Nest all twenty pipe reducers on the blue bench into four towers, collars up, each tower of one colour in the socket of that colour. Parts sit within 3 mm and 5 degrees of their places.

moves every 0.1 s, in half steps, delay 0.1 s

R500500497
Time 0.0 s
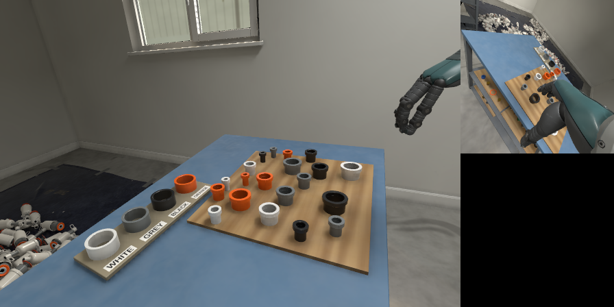C523 R592542360500600500400500507096t515488623i521606624m504606625r487607622l472604602e675548366

hold
Ri501500500r500489501l500498501
Ri502500500m501500500r500458494l502476507
Rm502500500r502436467l506446496
Rm502500500r503448447l507439468
Ri501500500r502476456l504462454
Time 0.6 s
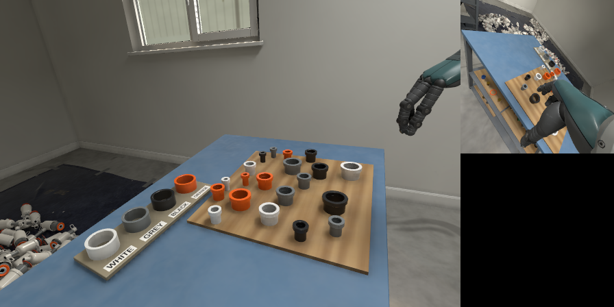C523 R592542360500600500400500507096t515488623i523605624m505606625r488563614l474578609e675548366

Rl502488463
Rl500500483
Rr500501495l501500495
Rr500501496 B503500499
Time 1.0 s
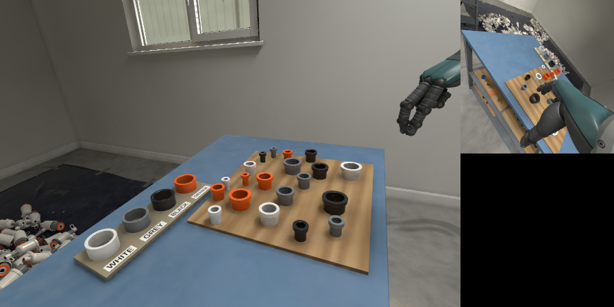C523 R592542360500600500400500507096t515488623i524605624m506606625r490539570l478539562e675548366

Rl500500499 B511500496
Rl500500499 B523499492
B535499488
B545498484
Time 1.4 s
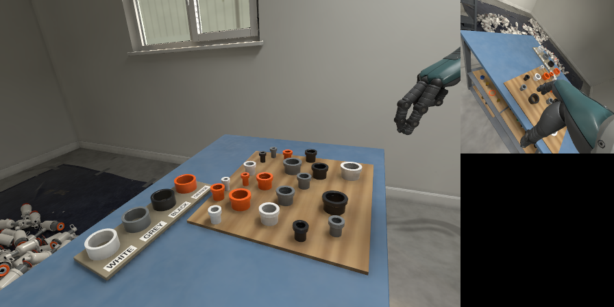C523 R590542361499600500400499508096t515488623i524605624m506606625r490540567l478539560e672548366

B552498482
B557498480
B560498479
B561497478
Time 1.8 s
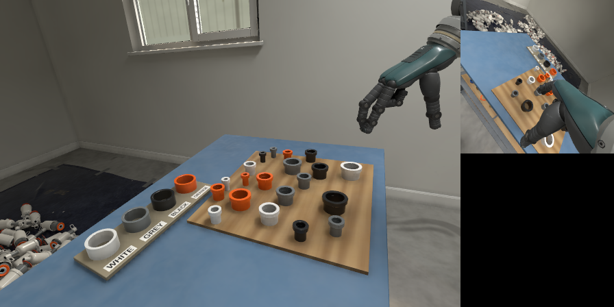C523 R574542367500600500401500513096t515488623i524605624m506606625r490540566l479539560e657548368

B559497479
B554498481
B547499484
B538499486
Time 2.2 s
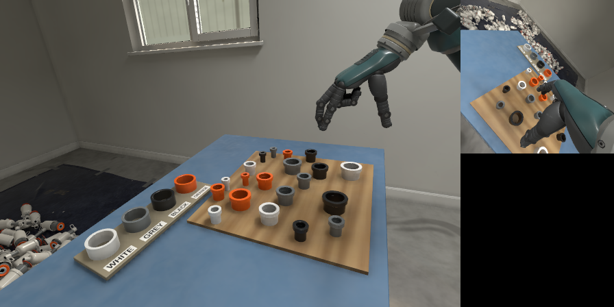C523 R556542375500600500402500519096t515488623i524605624m506606625r490540566l479539560e640548370

B528499490
B517499494
hold
hold
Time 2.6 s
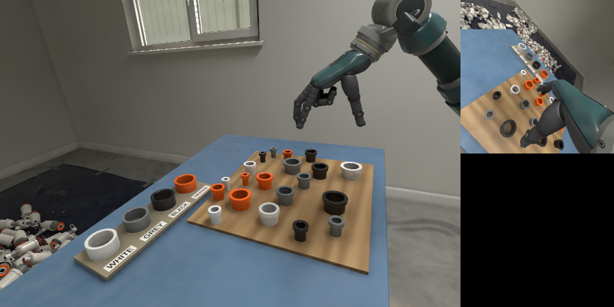C523 R548542380500600500402500522096t515488623i524605624m506606625r490540566l479539560e631549372

hold
hold
hold
hold
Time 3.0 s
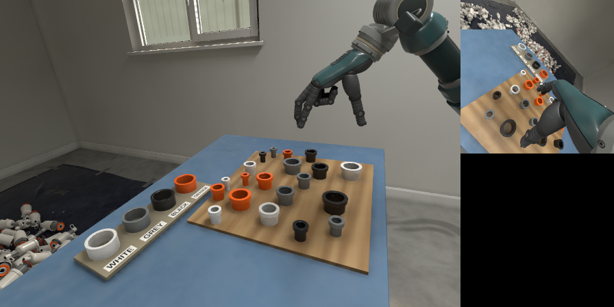C523 R548542380500600500402500522096t515488623i524605624m506606625r490540566l479539560e631548372

hold
hold
hold
R498500497
R495502496
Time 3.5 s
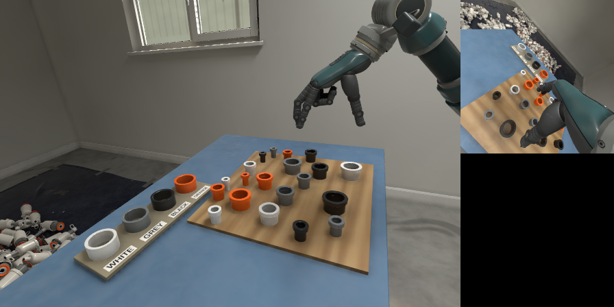C523 R548542380500600500403500522096t515488623i524605624m506606625r490540566l479539560e631548372

R491502494497500500500
R487504492496502501500e490504503
R482506489494502499500e484512505
R478508487494502499500e479512506
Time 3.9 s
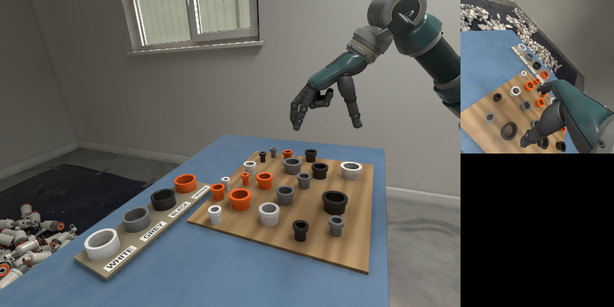C523 R546543379500600498403500523096t515488623i524605624m506606625r490540566l479539560e630548373

R474508485494502499500e478508507
R471508482493502500500e476508508
R467510480493502500500e472506509
R464510479492502499500e470504510
